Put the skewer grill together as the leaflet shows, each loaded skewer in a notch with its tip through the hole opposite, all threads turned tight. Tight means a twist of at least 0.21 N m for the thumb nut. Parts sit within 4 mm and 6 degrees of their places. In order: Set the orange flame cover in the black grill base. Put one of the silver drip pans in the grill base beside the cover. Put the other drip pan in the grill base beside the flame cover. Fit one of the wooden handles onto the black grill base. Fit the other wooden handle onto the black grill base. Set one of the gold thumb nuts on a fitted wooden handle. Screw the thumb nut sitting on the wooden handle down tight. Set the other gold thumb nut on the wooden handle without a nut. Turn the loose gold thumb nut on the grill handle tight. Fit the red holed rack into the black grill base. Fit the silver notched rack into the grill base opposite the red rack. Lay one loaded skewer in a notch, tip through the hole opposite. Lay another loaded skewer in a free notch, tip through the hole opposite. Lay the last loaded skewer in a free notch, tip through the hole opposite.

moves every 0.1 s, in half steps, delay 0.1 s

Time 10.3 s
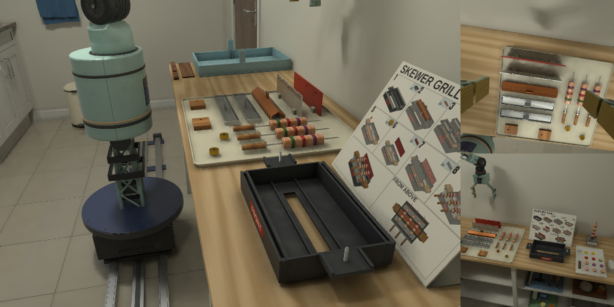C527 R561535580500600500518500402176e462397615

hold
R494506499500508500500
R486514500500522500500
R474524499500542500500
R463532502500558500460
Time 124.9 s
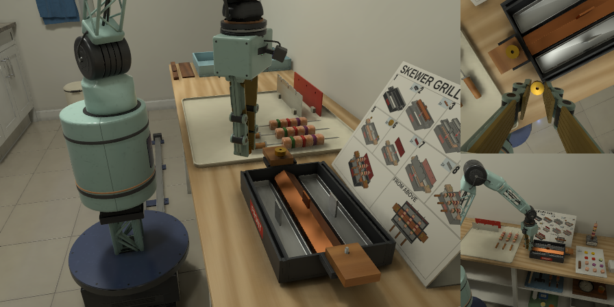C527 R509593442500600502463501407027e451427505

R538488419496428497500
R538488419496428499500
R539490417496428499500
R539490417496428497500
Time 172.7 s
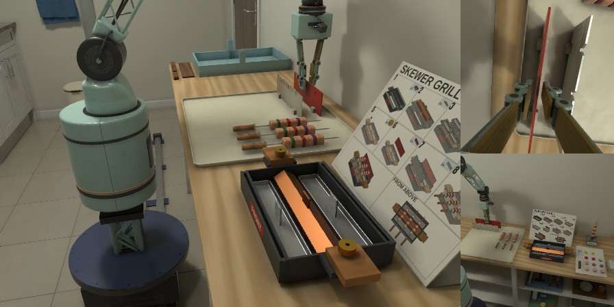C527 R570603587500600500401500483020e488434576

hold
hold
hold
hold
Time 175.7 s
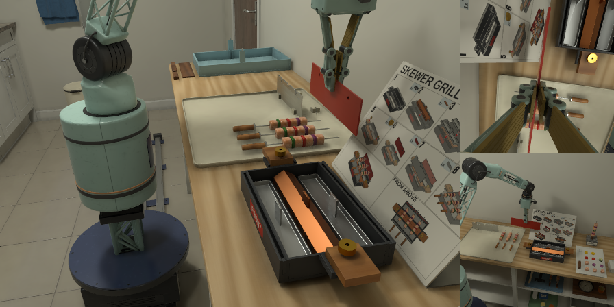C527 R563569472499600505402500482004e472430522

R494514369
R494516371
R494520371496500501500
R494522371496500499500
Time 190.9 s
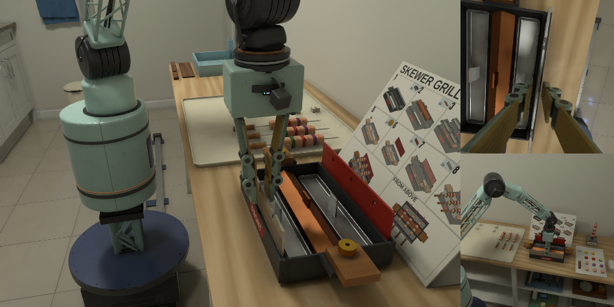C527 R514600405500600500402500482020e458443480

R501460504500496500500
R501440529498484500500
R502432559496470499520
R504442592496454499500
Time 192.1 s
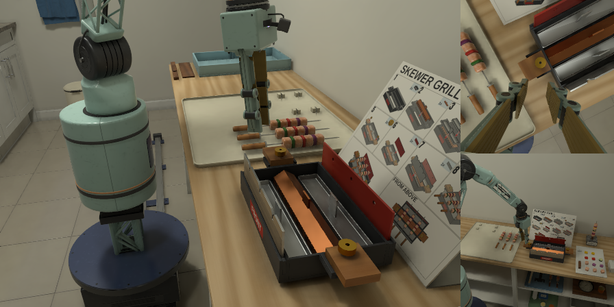C527 R516585461509599494464498407040e445419520

R505538621505436495500
R505552609507444495500
R503560590507454495500
R503558555507470497500
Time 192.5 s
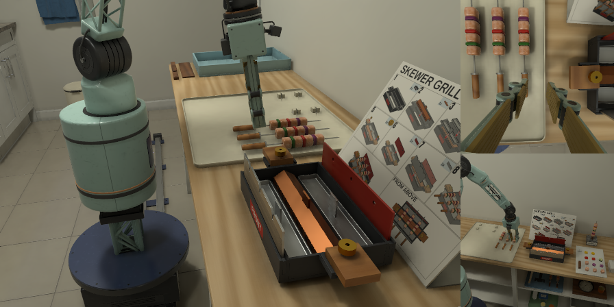C527 R517595485514599499507498400040e446417528

R501546527504486499500
R501526508504496499500
hold
hold
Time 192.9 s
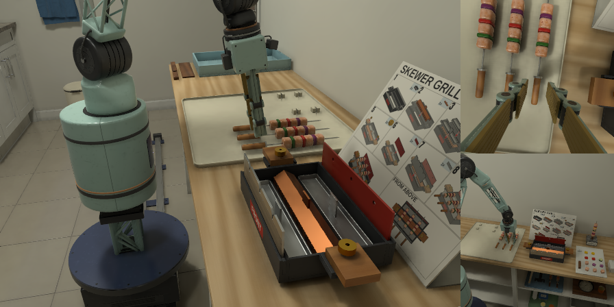C527 R518603491515599502517499401040e452420526

hold
R500520498502500500490
R498536498
R498544498
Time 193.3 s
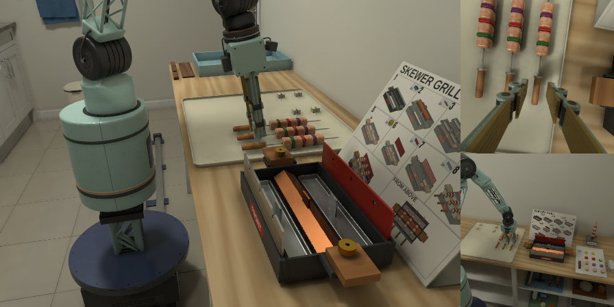C527 R517605491515599503517500401040e453421525

R498536502
R500536500
R500530500
R500518500
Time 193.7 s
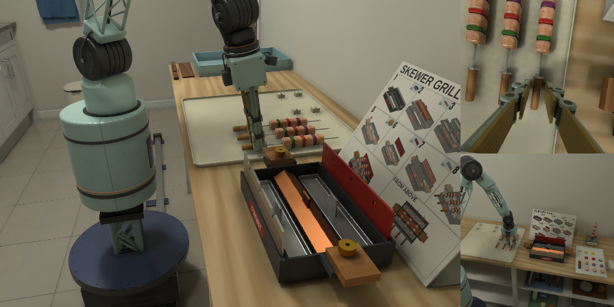C527 R517613490515599503517501401030e459425520

hold
hold
R500498500500500500480
hold
hold
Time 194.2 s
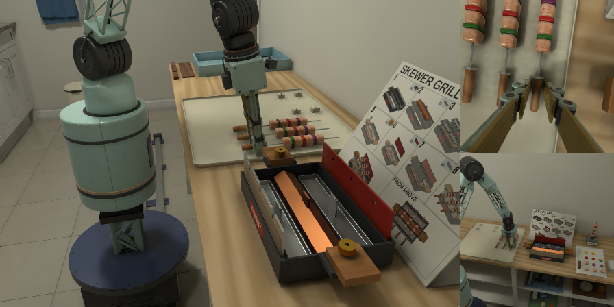C527 R517615490515599503517500401030e461426519

hold
hold
hold
R500488500500500500494
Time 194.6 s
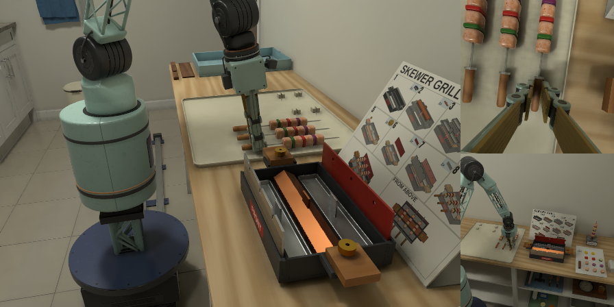C527 R517615490515599503517500401015e461426519

R500472500
R500458500
R500456500
R500462500
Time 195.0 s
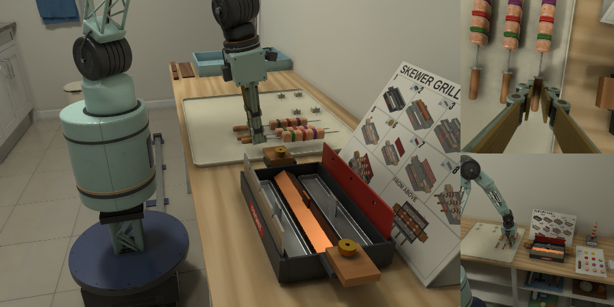C527 R517609490515599503517500401015e457423521

R500472500
R500484500
hold
hold
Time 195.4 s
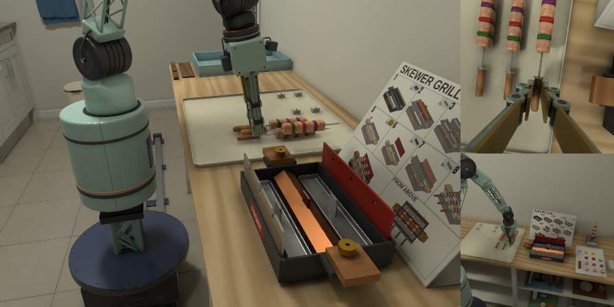C527 R517603490515599503517500402015e452421525

R500500500500500498500
R500500500
hold
R500496500
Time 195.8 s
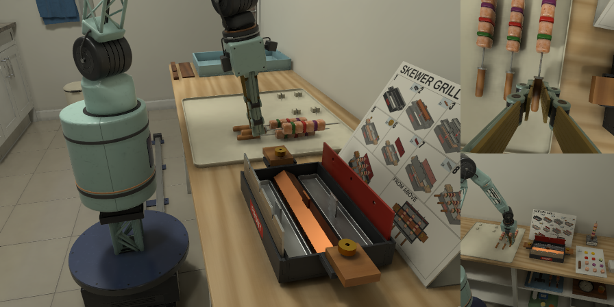C527 R517603490515599503517500402015e452421525

R499480494
R498462486
R495444461500500500500
R491434434500500502500
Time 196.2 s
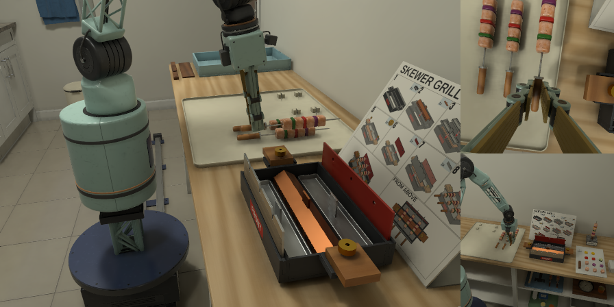C527 R517598488515599503518500402015e449419526

R485434410499500504500
R486442396499500506500
R483448385497500506500
R484454382495502505500
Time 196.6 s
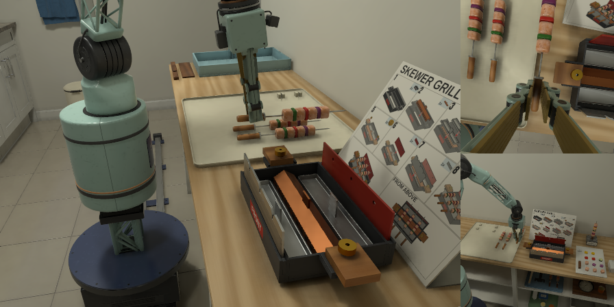C527 R514584469512599504518502402015e442417523

R482460381495502507500
R485464380495500507500
R483470379495500507500
R483476377495500505500
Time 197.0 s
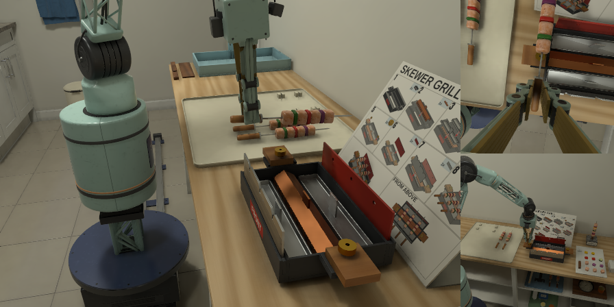C527 R510575443507600504518502402015e441420513

R483484375493500505500
R481490375493500505500
R481498375495500507500
R484504373495500505500
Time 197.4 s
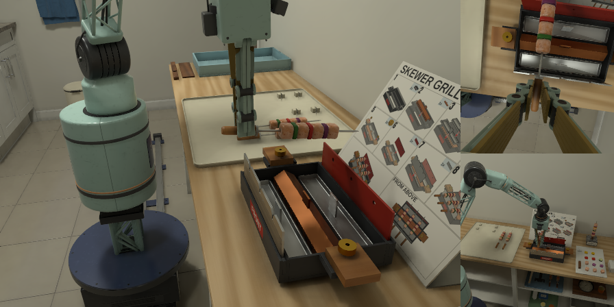C527 R506572417503600503518502402015e444427499

R484512373495500505500
R483520377493500505500
R485536390493500505500
R488548408
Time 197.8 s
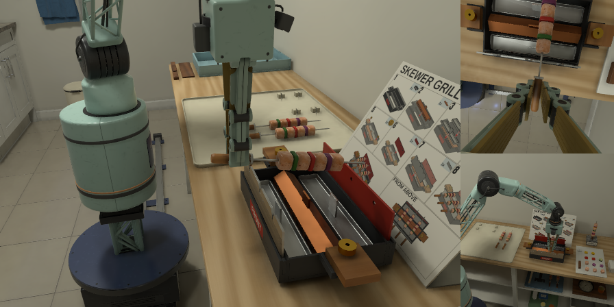C527 R502575391498600502519503402015e447437482

R494550442494500501500
R497542473494500501500
R499524492
hold
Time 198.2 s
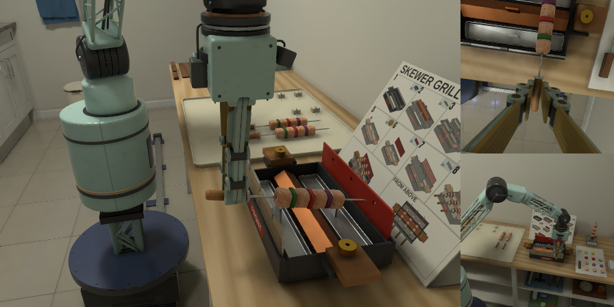C527 R501584380496600500518501402015e450446471

hold
hold
R510504502
R520506503501500496500
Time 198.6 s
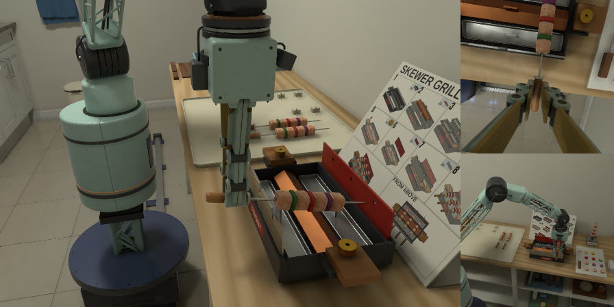C527 R501584380496600499518500402015e451446471

R524508504501500496500
R519508505501500494500
R517512505501500492500
R514518502502500490500
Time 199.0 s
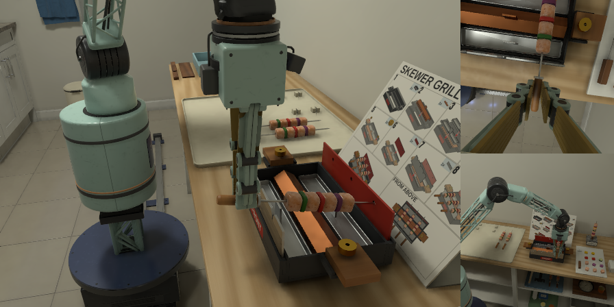C527 R506586381498600500518500402015e452447471

R512526502502500486500
R512532502503500482500
R506532501503500482500
R502530500503500484500
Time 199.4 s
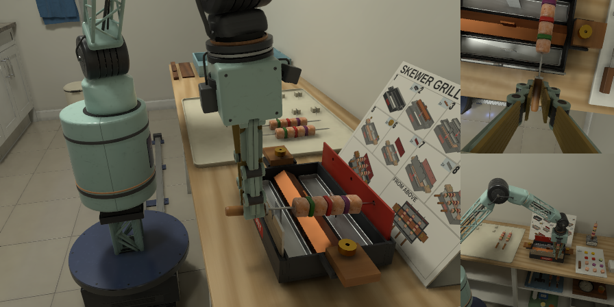C527 R508592382507600501518500402015e451448469

R500524500502500486500
R498516500502500490500
R498508500
hold
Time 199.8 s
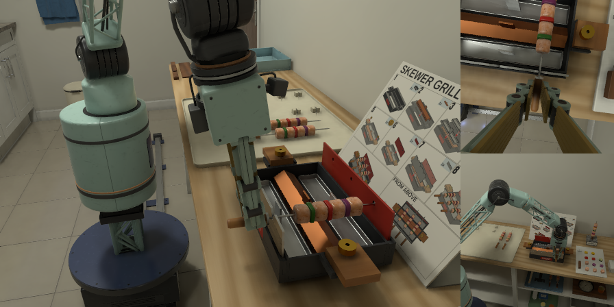C527 R508597382515599503518500402015e449449467

hold
R500498500500500500515
hold
hold
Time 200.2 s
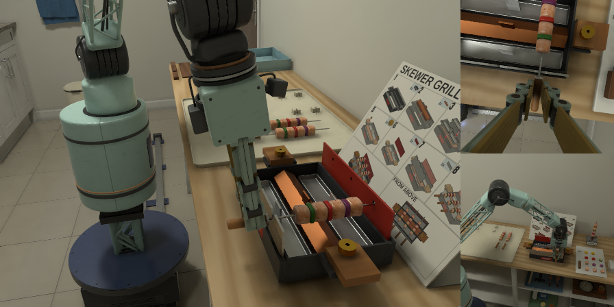C527 R508597382515599503518500402022e448449466

hold
R500498500
R500482500
R501464504
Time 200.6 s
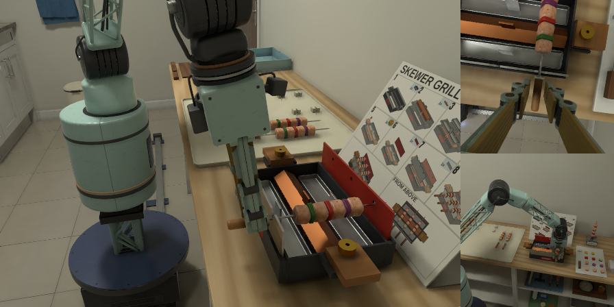C527 R508596382515599503518500402030e448449466

R502448525
R503446551500500500510
R506454582
R506470607
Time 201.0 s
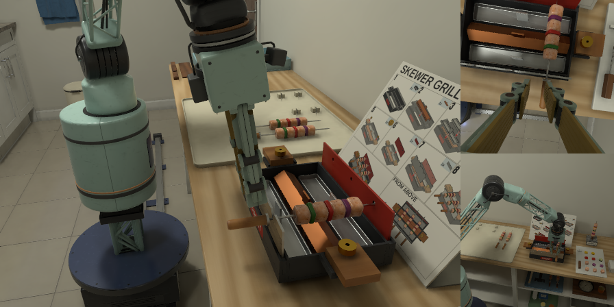C527 R509586389516599502518499402032e446443473

R506484619
R501488620
R501494620
R501496622
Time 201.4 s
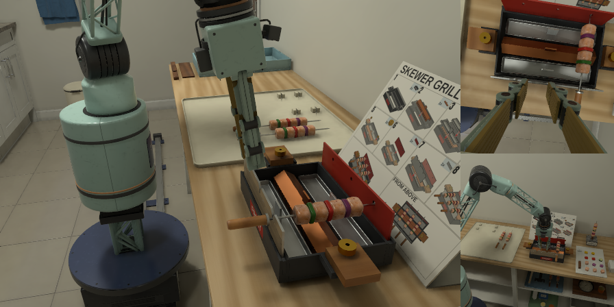C527 R510582414516599501518498402040e443431491

R503498620
R505500623506500501500
R507502621
R512506620
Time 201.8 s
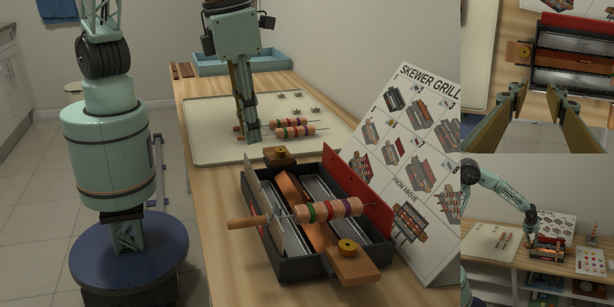C527 R510582440516599501517498402040e441422507

R516510618
R520518619
R525530614
R528546604
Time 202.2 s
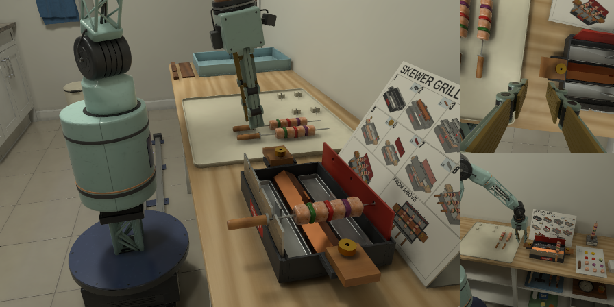C527 R514585465516599501517498402040e440418520

R526562582
R523572557
R513564529504500499500
R506546511
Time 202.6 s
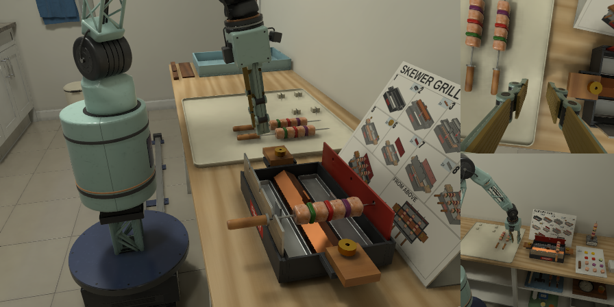C527 R519598481515599502517499402040e448419524

R500524502
hold
hold
hold
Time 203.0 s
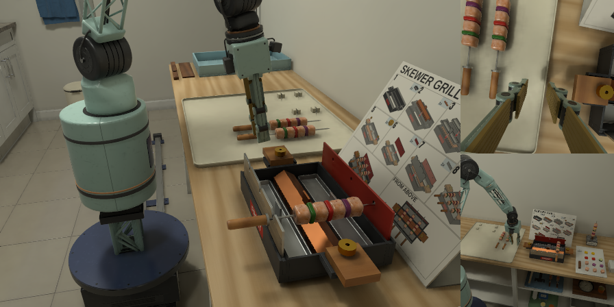C527 R519602482516599503517500402040e453422520

hold
B500509500
B501523500
B501538500
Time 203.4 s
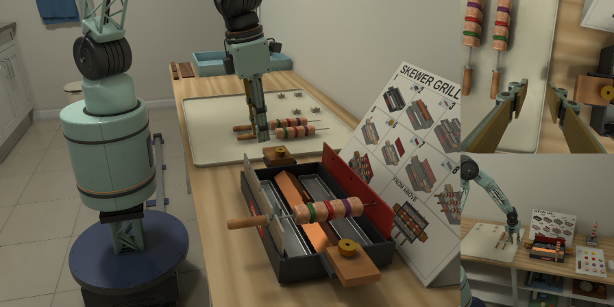C527 R519603484516599503517501402040e452422521

B501547500
B501548500
B501541500
B501528500
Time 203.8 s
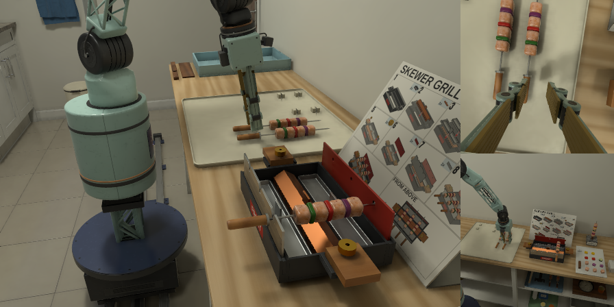C527 R515602503516599503517500402040e449422539

B500512500
hold
hold
hold
